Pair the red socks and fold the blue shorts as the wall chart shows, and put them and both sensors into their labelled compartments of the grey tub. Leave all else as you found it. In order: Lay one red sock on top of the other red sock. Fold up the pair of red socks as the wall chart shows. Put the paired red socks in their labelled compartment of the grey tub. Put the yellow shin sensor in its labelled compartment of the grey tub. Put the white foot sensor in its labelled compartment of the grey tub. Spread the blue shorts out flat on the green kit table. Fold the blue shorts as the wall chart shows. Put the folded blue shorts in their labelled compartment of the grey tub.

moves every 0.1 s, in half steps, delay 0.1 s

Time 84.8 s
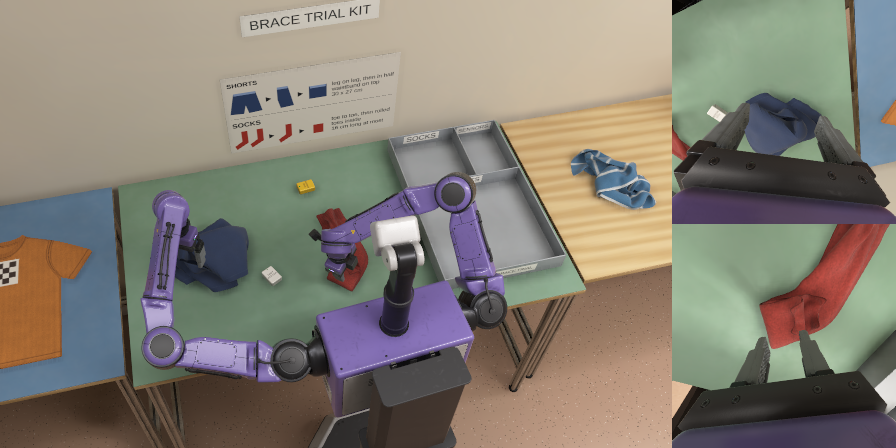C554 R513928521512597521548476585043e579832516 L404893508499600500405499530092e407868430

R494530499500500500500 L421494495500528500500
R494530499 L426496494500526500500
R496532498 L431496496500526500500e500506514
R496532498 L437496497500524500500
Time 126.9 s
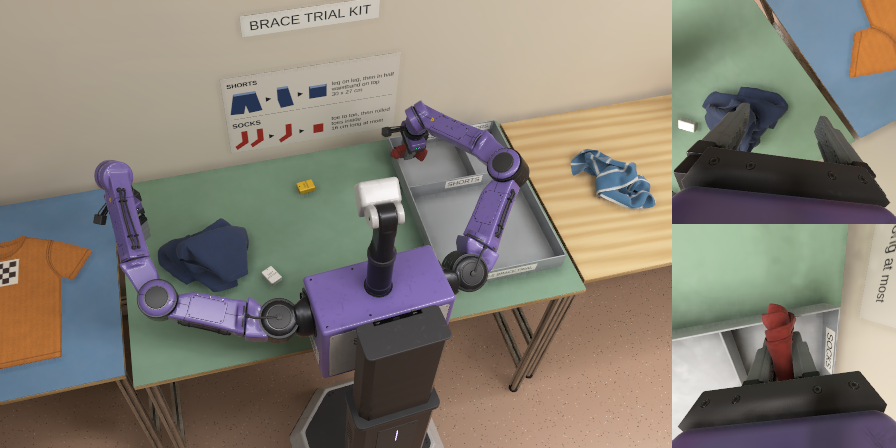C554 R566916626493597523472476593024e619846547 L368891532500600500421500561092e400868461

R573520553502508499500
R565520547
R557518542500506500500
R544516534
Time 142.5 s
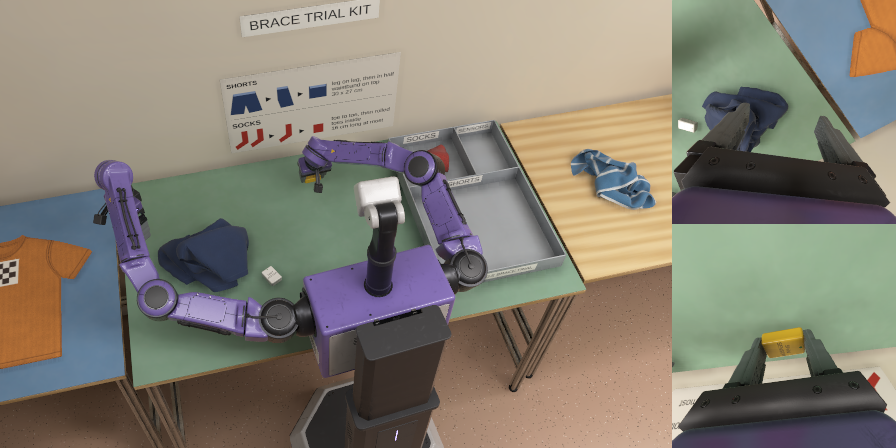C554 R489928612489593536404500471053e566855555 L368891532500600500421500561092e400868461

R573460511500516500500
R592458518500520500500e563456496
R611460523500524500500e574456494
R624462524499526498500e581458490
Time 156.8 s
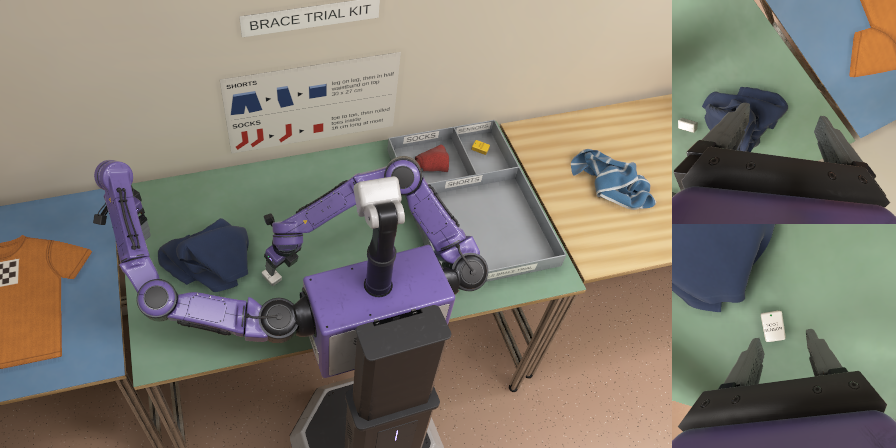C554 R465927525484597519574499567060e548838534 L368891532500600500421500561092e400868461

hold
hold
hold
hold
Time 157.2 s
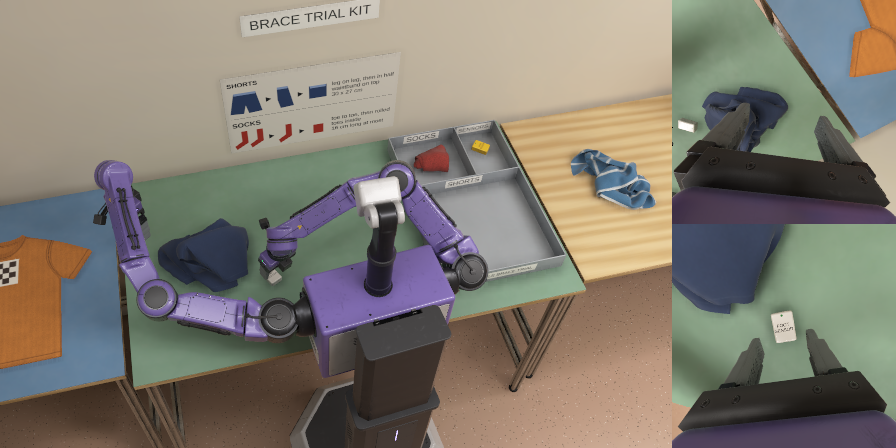C554 R462928523483597520575500566060e545840533 L368891532500600500421500561092e400868461

hold
R500506500
R499514503e498514508
R496522505e495520510
R495528508500500500497e493524511
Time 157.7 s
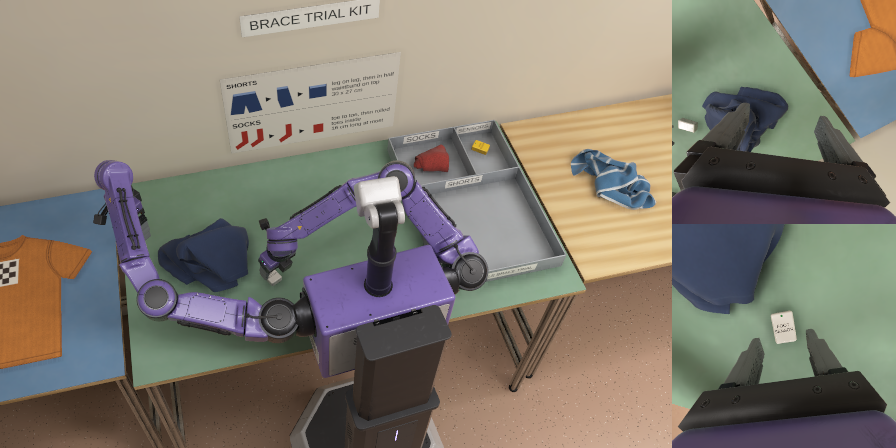C554 R462929523483597520575500566060e545841534 L368891532500600500421500561092e400868461

R494532509e490530514
R494536509e490536518
R491538508e491536515
R491538508
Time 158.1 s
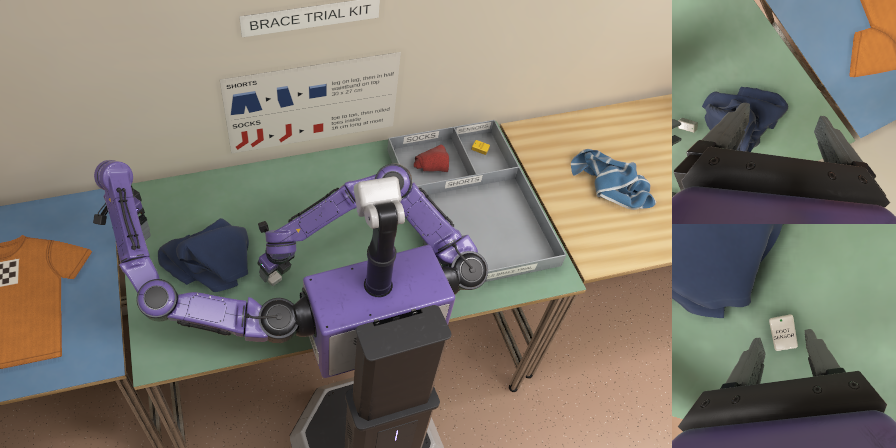C554 R461934525483597520575500566057e544845536 L368891532500600500421500561092e400868461

R493536507
R493532507501500502500
R496526505
R496520505e495520508
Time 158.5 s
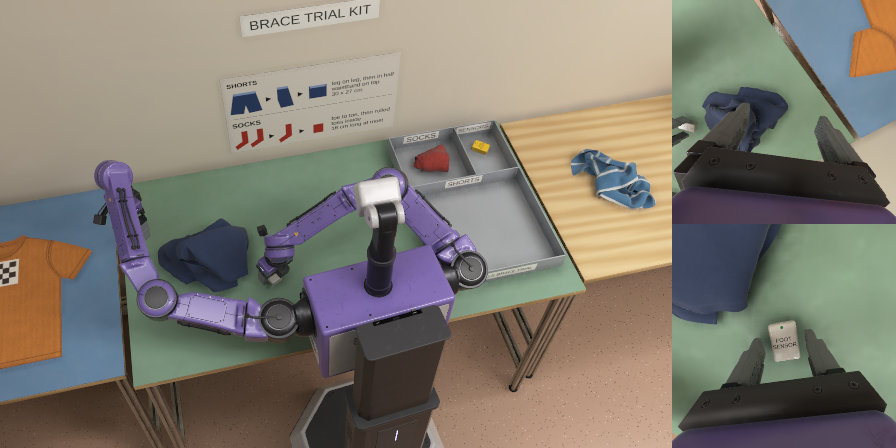C554 R460940526483597520575500566057e542850537 L368891532500600500421500561092e400868461

R498512504e499518510
Re501514509
hold
hold
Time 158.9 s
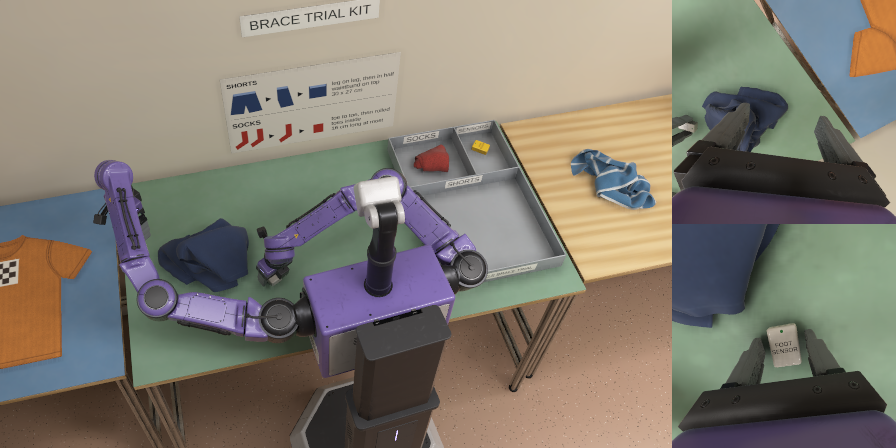C554 R459942526483596520575500566057e541853538 L368891532500600500421500561092e400868461

hold
R502500499500500500495
hold
R500500500
R500500500500500500495
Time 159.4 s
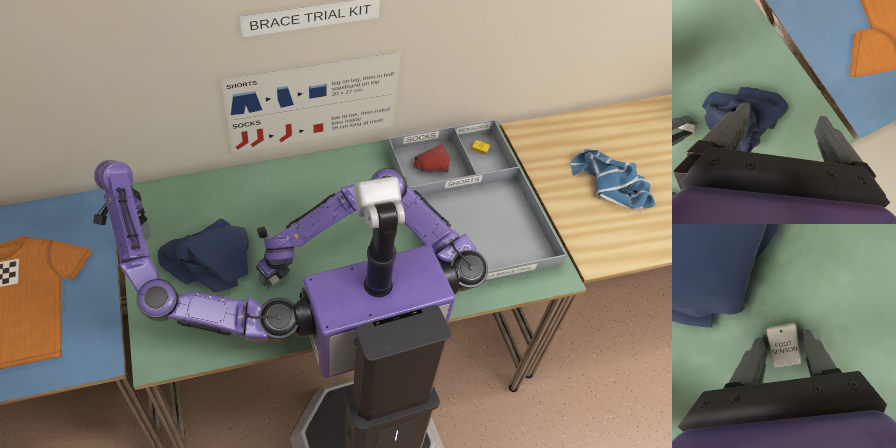C554 R459942526483596520575500566052e541853538 L368891532500600500421500561092e400868461

hold
R500500500500500500495
hold
R500498500500500500495
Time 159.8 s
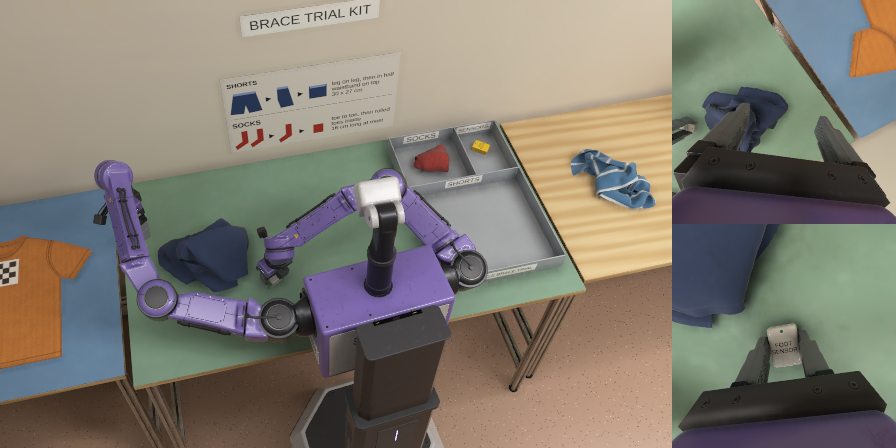C554 R459942526483596520575500566042e541853538 L368891532500600500421500561092e400868461

hold
R500498500500500500495
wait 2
R502500499
hold
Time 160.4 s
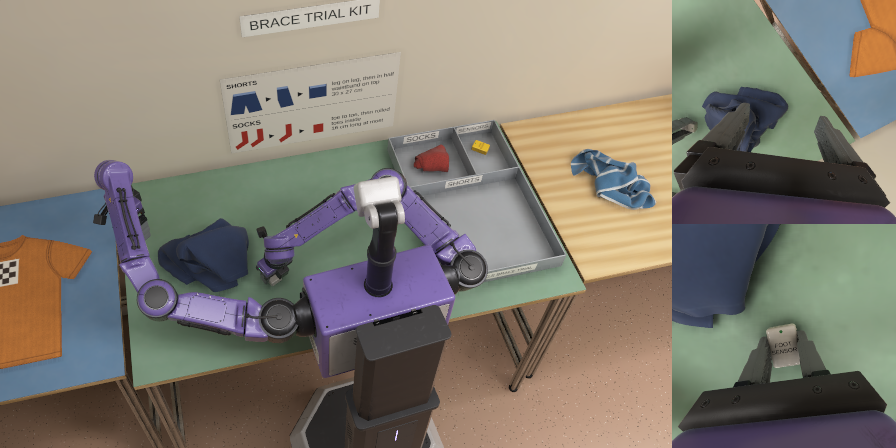C554 R459942526483596520575500566037e541853538 L368891532500600500421500561092e400868461

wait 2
R503490501
R504478502
R509466504
R514458508
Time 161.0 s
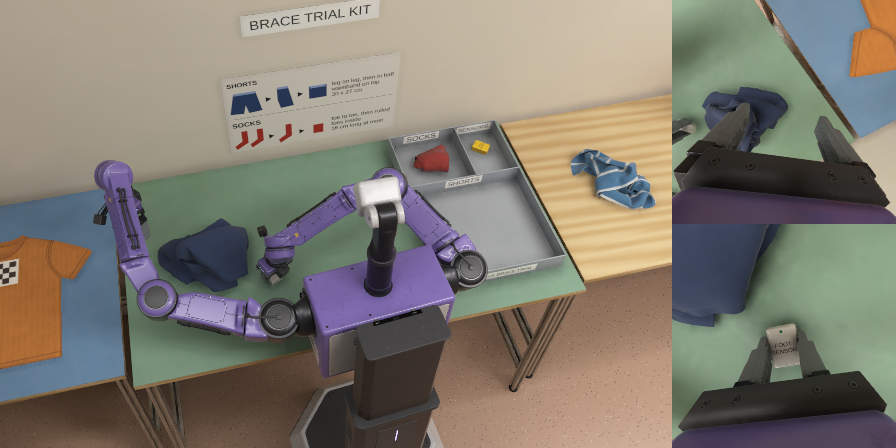C554 R460940526483596520575500566037e542852538 L368891532500600500421500561092e400868461

R520452509500502500500
R524448511
R526448512
R530452514500502500500
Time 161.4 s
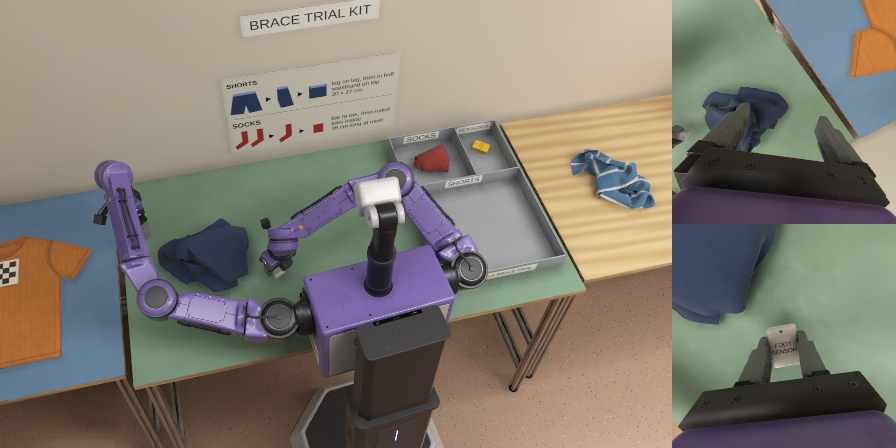C554 R463933528483596520576500565037e546848540 L368891532500600500421500561092e400868461

R534456517
R539464521498504501500
R546468528499504498500
R556470533499506498500e557472516
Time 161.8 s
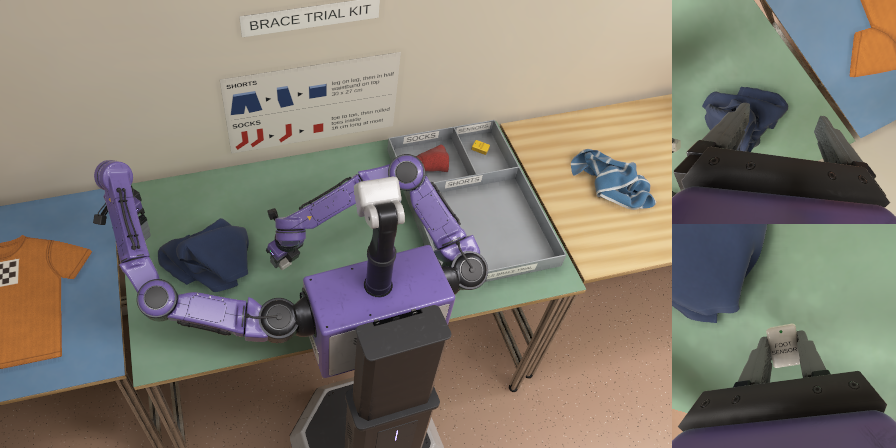C554 R468926531482596520577501564037e552843542 L368891532500600500421500561092e400868461

R568470545499506498500e570470518
R579472552500508500500
R589472560500508500500
R598474566500510500500
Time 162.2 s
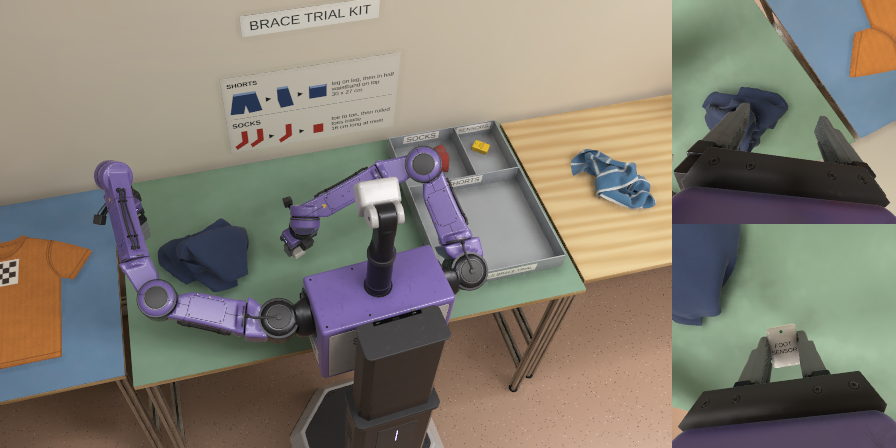C554 R479921538483596520579501561037e563839545 L368891532500600500421500561092e400868461

R603476570499510498500
R608480574499510498500
R610484575501510497500
R613486576502510499500
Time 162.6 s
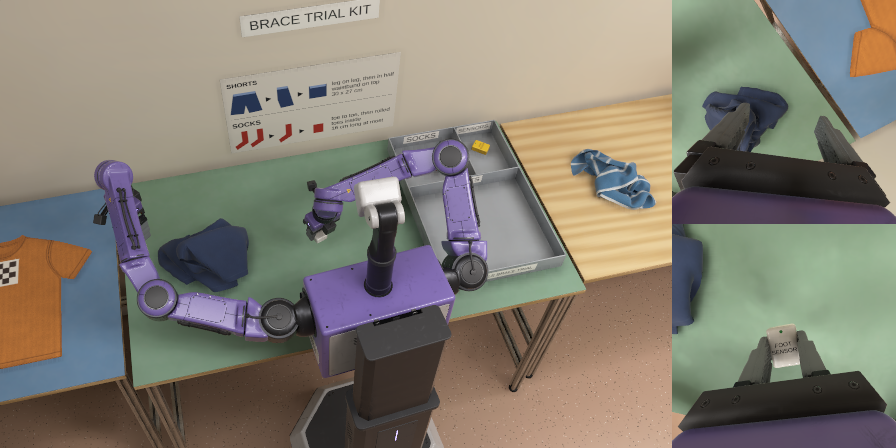C554 R495917549484596521582501557037e580836548 L368891532500600500421500561092e400868461

R612490574502510499500
R609492573500510500500
R608496572499510498500
R609498573499510498500
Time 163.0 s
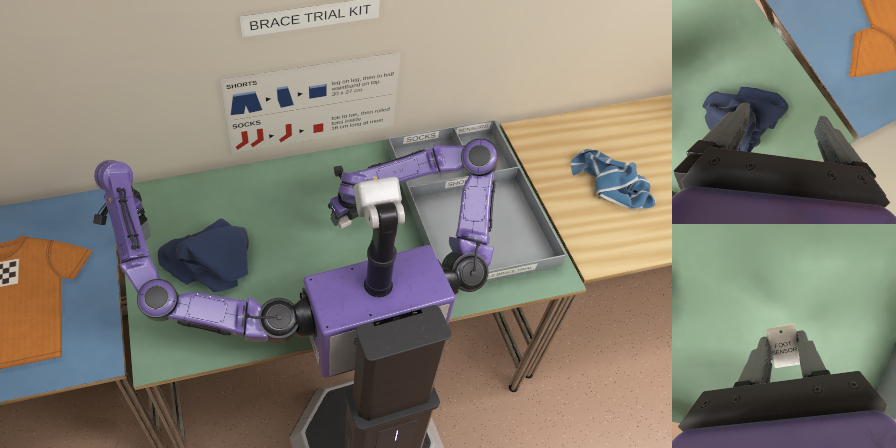C554 R513915561485596522585501553037e599837548 L368891532500600500421500561092e400868461

R612500574501510497500e597514475
R616502576502512499500
R620502579502512499500
R622502579501512497500
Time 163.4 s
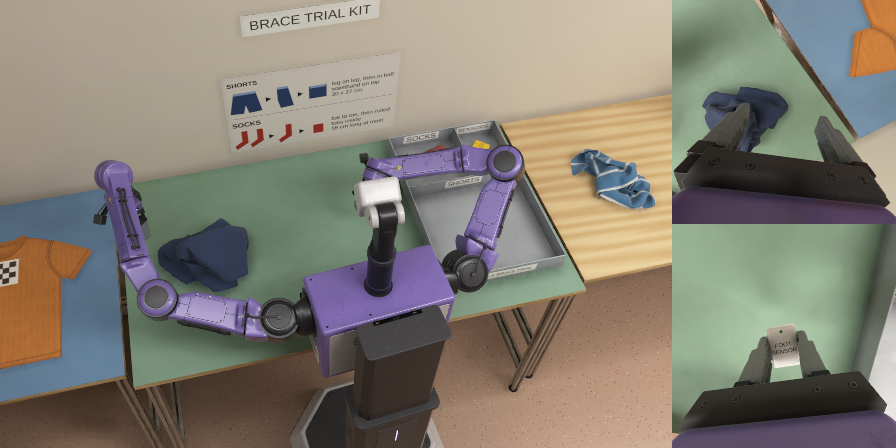C554 R531915573487596523588501548037e616840545 L368891532500600500421500561092e400868461

R626500582501510497500
R626500582501512497500
R626500582500512500500
R626500582500512500500
